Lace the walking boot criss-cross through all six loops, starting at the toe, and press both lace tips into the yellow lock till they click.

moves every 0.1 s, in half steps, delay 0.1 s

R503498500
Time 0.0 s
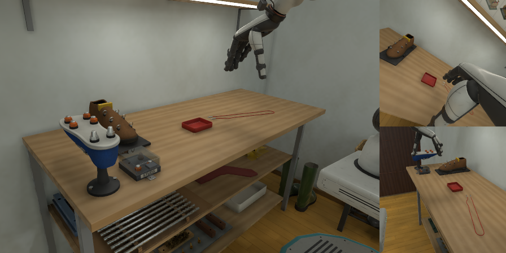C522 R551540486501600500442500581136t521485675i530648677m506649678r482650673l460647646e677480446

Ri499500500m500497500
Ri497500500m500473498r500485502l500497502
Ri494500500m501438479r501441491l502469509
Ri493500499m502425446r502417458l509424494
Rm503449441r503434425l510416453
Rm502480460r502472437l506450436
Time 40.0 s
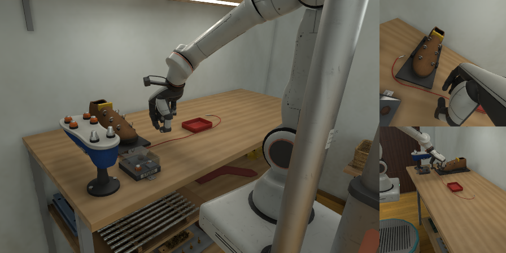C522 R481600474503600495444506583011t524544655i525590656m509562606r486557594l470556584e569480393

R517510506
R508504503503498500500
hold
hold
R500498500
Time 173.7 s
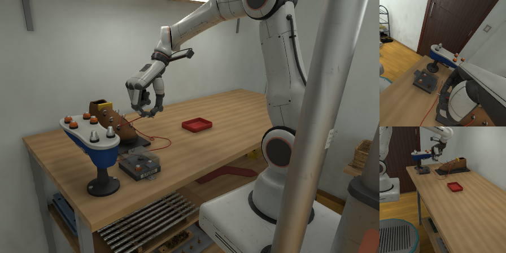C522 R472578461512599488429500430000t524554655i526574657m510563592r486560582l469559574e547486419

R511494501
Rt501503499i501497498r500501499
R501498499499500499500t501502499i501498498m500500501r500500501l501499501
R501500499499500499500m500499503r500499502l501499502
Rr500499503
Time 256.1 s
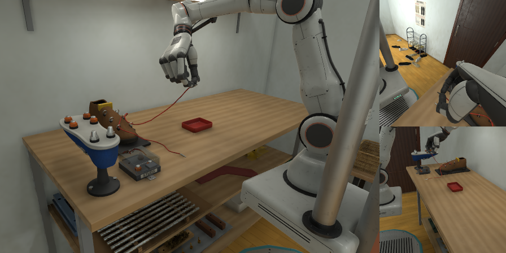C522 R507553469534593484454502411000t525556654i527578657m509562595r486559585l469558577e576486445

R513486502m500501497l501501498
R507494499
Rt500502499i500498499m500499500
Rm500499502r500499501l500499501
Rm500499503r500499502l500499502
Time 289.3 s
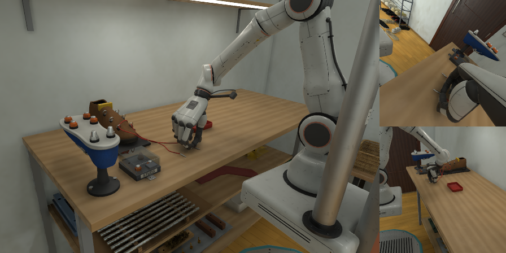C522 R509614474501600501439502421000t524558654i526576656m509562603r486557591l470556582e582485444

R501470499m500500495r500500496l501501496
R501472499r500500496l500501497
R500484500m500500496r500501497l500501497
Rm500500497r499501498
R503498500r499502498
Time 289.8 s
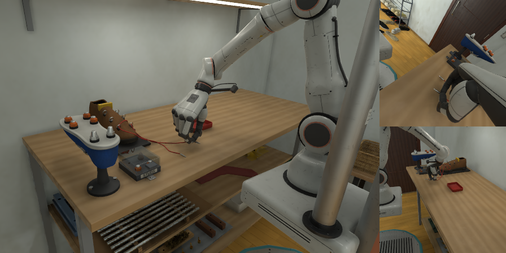C522 R508608474501600502439502421000t524558654i526575656m509562596r486558585l470557577e584484442

R503498500m500500498
Rr500502498l500500499
R500498497
R490492495
R479484492499502501500m500501499l501501499
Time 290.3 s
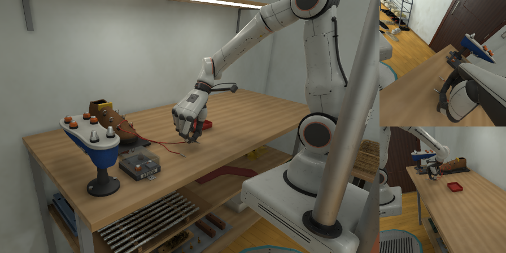C522 R508607474501600501439502421000t524558654i526575656m510562594r486560583l469557575e584484442

R461474487499504501500r500500499
R444464483499506501500
R436458480499506501500m500500499
R430456480499506501500
R427460482500506503500r500501499
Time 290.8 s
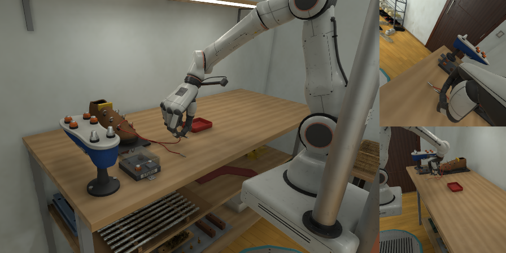C522 R494599470501600500436501423000t524558654i526575656m510563592r486560582l470558575e580484441

R426466486501506504500
R423472492503506506500
R421474496504506507500
R417476497504506507500
R418478499505506509500
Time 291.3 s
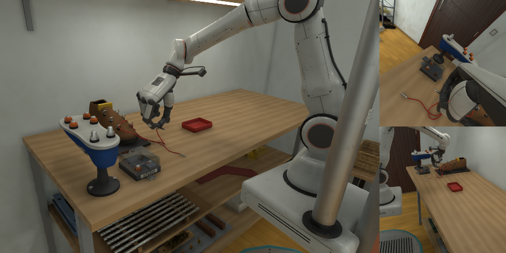C522 R472591467499600503432501427000t524558654i526575656m510563592r486561582l470558574e572487442

R419480503505506509500
R427480509505506509500
R434480519505504509500
R442482528505502509500
R446484538505502509500
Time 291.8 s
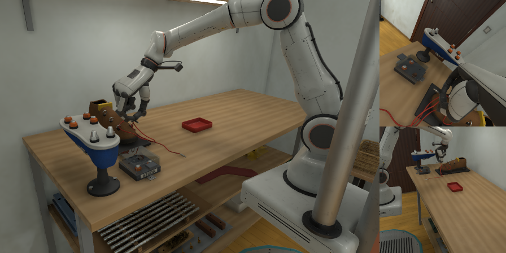C522 R451586470495600507428501430000t524558654i526575656m510563592r486561582l470558574e561493445

R450486543505502509500
R451484544505500509500
R454486542507500507500
R458488540505502506500
R463488539
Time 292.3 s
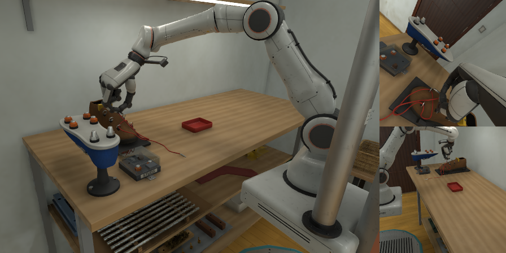C522 R436583481490599512428501431000t524558654i526575656m510563592r486561582l470558574e552501451

R464488541501502504500
R467490538501504501500
R470488535501504501500
R472490531
R479492524
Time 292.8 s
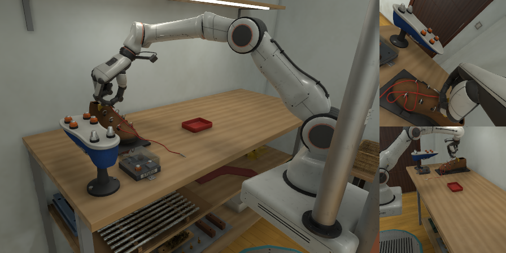C522 R426580492489599512426501433000t524558654i526575656m510563592r486561582l470558574e543512458

R488494516501502501500
R495494507
R501496501
hold
hold
R503498506497500503500
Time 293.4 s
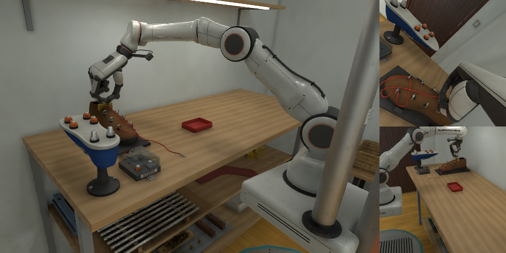C522 R423579495489599513425500433000t524558654i526575656m510563592r486561582l470558574e541515459

R505500512491500502500
R510502523486500502500
R513504529483500502500
R518508535481504503500
R524510535480506502500
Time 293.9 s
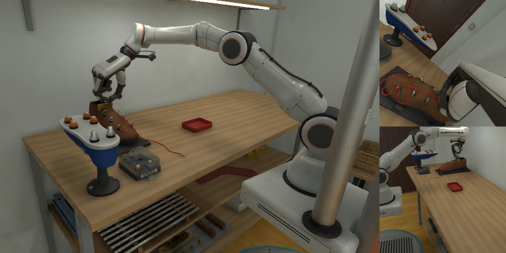C522 R425580500487599502425492434000t524558654i526575656m510563592r486561582l470558574e540521466

R527514535483508502500
R527520532486512502500
R528524528492514500500
R531528528496514498500
R533530530502514496500
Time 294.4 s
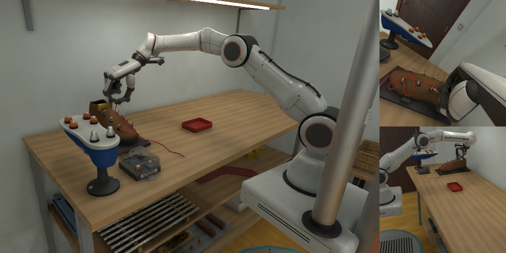C522 R431585508485598490419483444000t524558654i526575656m510563592r486561582l470558574e545519471

R538540536506514492500
R538540533506514489500
R542522532508514488500
R544518530509514486500
R540518529509512486500
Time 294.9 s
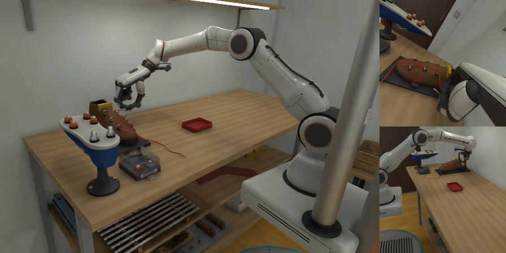C522 R442594517493600496411492455000t524558654i526576656m510563592r486561582l470558574e550514470

R527514521506508489500
R518508514505506493500
R511502506
R507498502501500499500
hold
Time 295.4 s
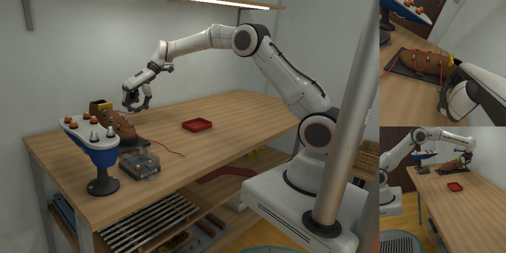C522 R448597522499600500408500460000t524558654i526576656m510563592r486561582l470558574e551513470

hold
R501498499
hold
R506498503
R511498506500502500500
R518500514
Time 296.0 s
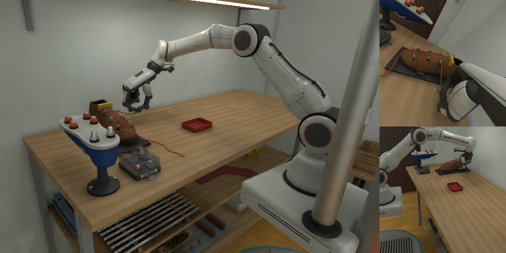C522 R448598522500600500408500460000t524558654i526576656m510563592r486561582l470558574e551513470

R525500518500502500500
R529502523500504500500
R529502523
R530502524499502499500
R530502524499504499500
